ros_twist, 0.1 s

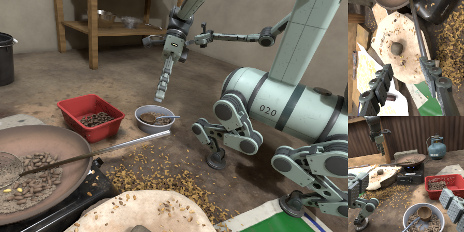R 570 -103 438, -12 99 -11, 92 7 -38, 116. L 309 477 395, -26 54 -80, 53 -61 -58, 50. Camera -14 917 646, 44 -75 -50, -79 -59 18

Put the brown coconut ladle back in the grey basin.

finished: true
